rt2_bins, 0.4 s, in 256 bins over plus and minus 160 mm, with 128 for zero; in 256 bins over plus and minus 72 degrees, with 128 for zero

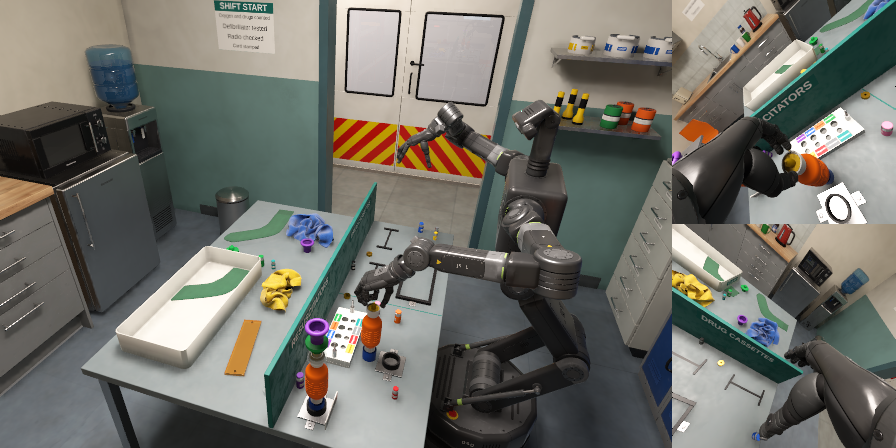R 416 -130 392, 0 0 -100, 100 0 0, 96, tips 15 -12 123, 21 106 124, 4 106 125, -13 107 122, -28 104 102. L 376 518 219, 0 0 -100, -100 -6 0, 32, tips 15 -23 125, 24 -70 126, 7 -72 125, -10 -40 62, -22 -40 56. Base. Camera 171 1434 1009, 29 -81 -50, -94 -35 3

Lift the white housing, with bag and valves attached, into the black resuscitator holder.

0 128 128 128 128 128 128 0 128 128 128 128 128 128 128 128 128 128 128 128 128 128 128 129 129 127 128 128 128 121 128 130 128 127 126 128 128 127 128 128 128 129 128 128 129 128 128 128
